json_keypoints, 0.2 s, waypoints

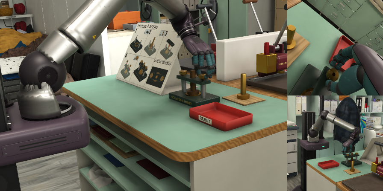R 615 117 113, 2 1 -100, 11 -99 -1, 32, tips 15 23 124, 23 70 126, 6 70 126, -10 40 66, -22 40 59. Camera -53 -908 382, 38 89 -27, 91 -41 -7
{"arm": {"points": [612.9, 115.6, 233.4, 611.8, 143.2, 113.7, 617.7, 91.6, 113.1], "thumb": [15.3, 23.2, 124.5], "index": [23.4, 70.0, 125.6], "middle": [6.1, 70.3, 125.8], "ring": [-9.7, 40.4, 66.0], "little": [-21.7, 39.6, 59.3]}}

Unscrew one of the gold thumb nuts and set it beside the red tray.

{"arm": {"points": [611.8, 119.0, 230.7, 615.5, 144.5, 110.7, 608.0, 93.7, 110.7], "thumb": [15.4, 23.5, 124.4], "index": [23.4, 69.9, 125.6], "middle": [6.1, 70.0, 125.9], "ring": [-9.7, 40.4, 66.1], "little": [-21.6, 39.6, 59.3]}}
